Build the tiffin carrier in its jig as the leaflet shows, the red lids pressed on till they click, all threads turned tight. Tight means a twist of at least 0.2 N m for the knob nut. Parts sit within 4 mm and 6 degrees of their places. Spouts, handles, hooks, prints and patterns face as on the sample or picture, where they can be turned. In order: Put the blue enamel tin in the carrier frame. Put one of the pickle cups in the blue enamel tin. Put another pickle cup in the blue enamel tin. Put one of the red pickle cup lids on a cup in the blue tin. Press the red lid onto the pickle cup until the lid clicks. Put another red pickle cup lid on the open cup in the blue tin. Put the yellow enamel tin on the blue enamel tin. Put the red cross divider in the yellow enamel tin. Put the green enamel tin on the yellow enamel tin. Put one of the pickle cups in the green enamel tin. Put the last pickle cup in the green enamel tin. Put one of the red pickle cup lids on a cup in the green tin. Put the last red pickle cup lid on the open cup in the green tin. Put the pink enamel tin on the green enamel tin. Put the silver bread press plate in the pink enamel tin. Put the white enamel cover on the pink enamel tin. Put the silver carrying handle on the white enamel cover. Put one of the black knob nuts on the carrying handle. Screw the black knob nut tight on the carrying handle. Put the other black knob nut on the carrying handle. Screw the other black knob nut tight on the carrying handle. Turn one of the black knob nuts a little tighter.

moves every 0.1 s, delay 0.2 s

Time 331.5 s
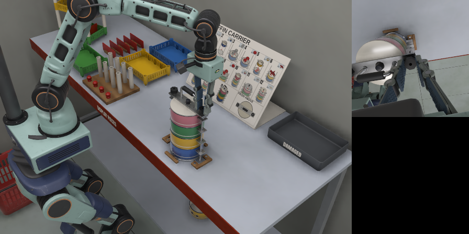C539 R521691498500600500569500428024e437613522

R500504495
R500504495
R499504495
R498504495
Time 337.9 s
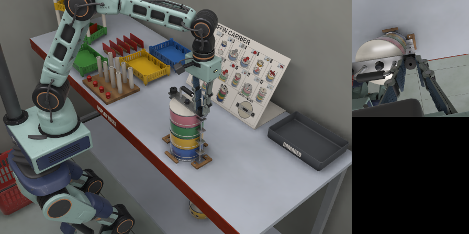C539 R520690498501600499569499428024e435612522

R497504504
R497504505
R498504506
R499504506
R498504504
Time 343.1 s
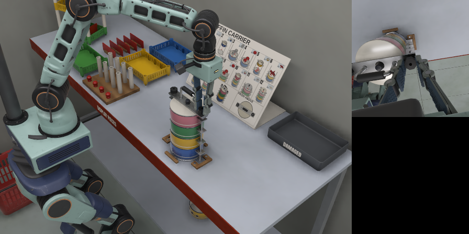C539 R521691498500600500569500428024e436612522

R499504498500502500500
hold
hold
R499504498500498501500
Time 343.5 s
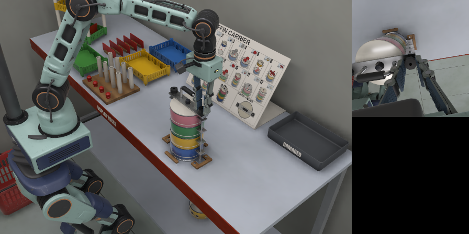C539 R521691498500600499569499427024e436613522

hold
hold
R499504497501523501500
R499504497501546501500
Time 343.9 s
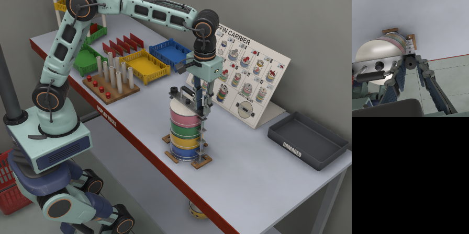C539 R521691498500600499570499428024e436613522

R499504498501554501500
R500504498501554501500
R500504498501555501500
R499504498501555501500
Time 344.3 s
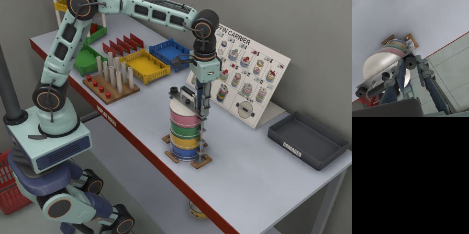C539 R521691498500600500524499403024e436613523

R499504498501554501500
R499504498501555500500
R500504498501555500500
R500504498501555500500
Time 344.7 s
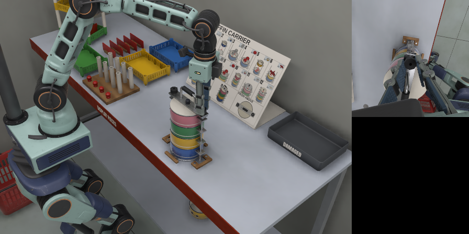C539 R521691498500600499447499415024e438613527

R500504498501555500500
R500504498501555500500
R500504498501554500500
R500504498501555500500
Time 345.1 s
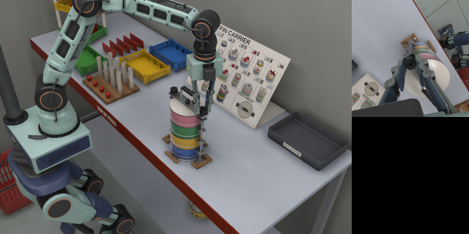C539 R521691498500600499402500480024e439614530

R500504498500555500500
R500504498500556501500
R500504498500555501500e507506514
R500504498500554501500e507507514
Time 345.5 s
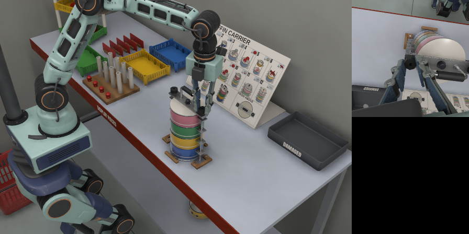C539 R521691498500600500418500557024e440615534

R500504498501554501500e507507513
R500504498501551501500
R500504498500532501500
R500504498500513500500
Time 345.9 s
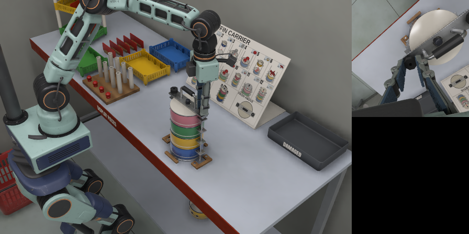C539 R521691498500600500493500600024e443618540

hold
hold
R501500500500500500500
hold
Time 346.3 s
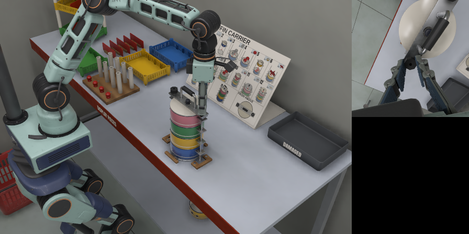C539 R521691498500600499512501599024e443619541

hold
R500500499
R500500499500500500510
R500500499500500500507
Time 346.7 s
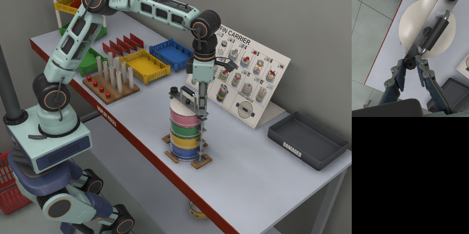C539 R521691498500600499512501599024e443619541

hold
hold
R500501500501499500500
R500502500501482500500
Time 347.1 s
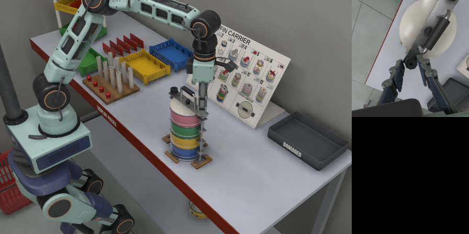C539 R521691498500600499512501599031e443619541

R500503499500462500500
R500502499499451500500
R500501499499448500500
R500500500500447500500
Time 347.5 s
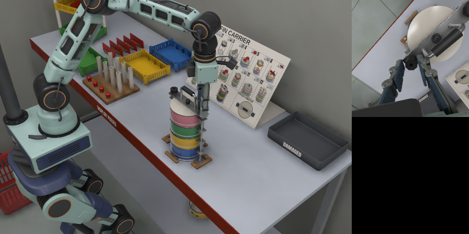C539 R521692498500600500476500597031e443618539

R500500500500447500500
R500500500500447499500
R500500500500448499500
R499499500500448500500
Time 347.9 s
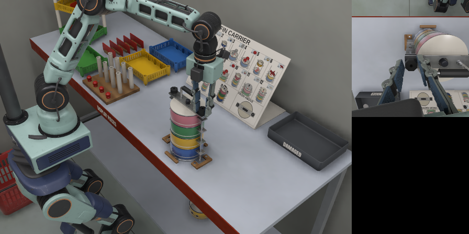C539 R521692498500600499414500551031e441616534

R500500500500448500500
R500500500500448500500
R500500500499448500500
R500500500499448500500
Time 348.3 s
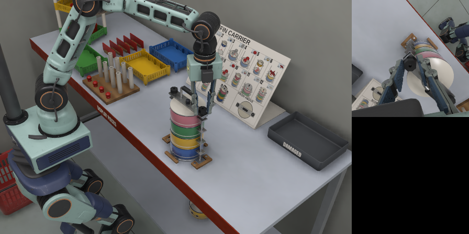C539 R521692498500600500403500475031e439614530

R500500500500447500500
R500500500500448500500
R500500500500448500500
R499500500500448500500
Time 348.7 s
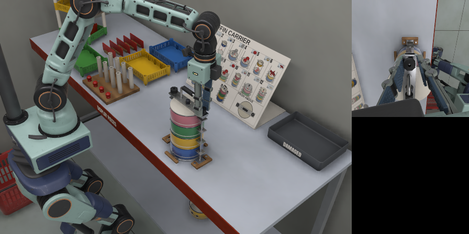C539 R521692498500600500449499414031e438613527

R500500499500448500500
R500500500500448500500
R500500500500448500500
R500499500500447499500
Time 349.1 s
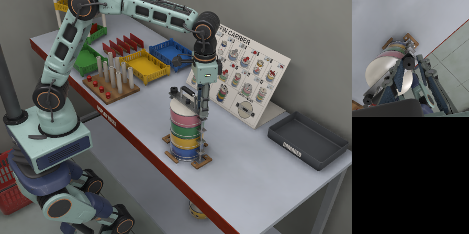C539 R521692498499600500525500403031e437613523

R500500500500448499500
R500500500499447500500
R500500500499447500500
R500500500500448500500
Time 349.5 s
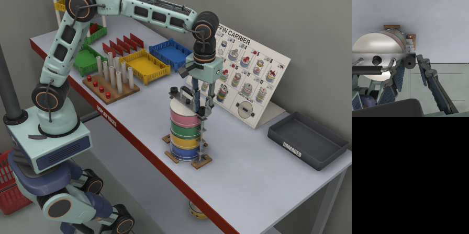C539 R521692498500600500586500449031e436612520

R499500500500448500500
R500500500500448500500
R500500500500449500500
R500500500500465500500
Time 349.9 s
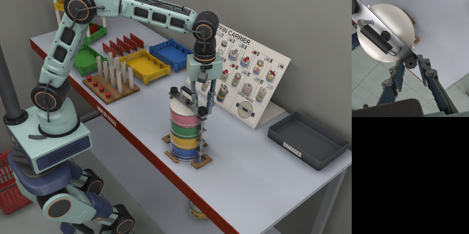C539 R521692498500600500597500525031e435612518

R500500500500486500500
hold
hold
R500500500500500500469
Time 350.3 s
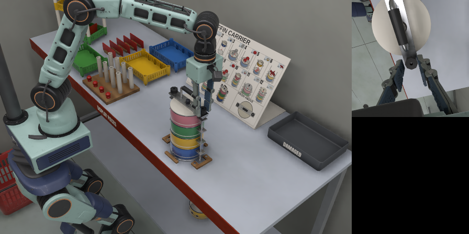C539 R521692498500600500579500562031e435612516

hold
hold
R499500499
hold
hold
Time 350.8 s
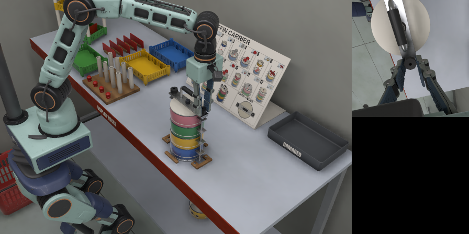C539 R521692498500600500578500562026e435612516

R499500499500502500500
R499500499500519500500
R499500499500541500500
R499500500500553500500
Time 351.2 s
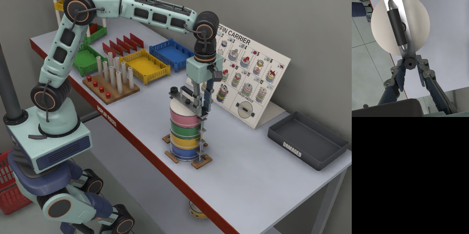C539 R521692498500600500579500561025e435612516

R500500500500557500500
R500500500500556500500
R500500500500555500500
R500500499501555500500
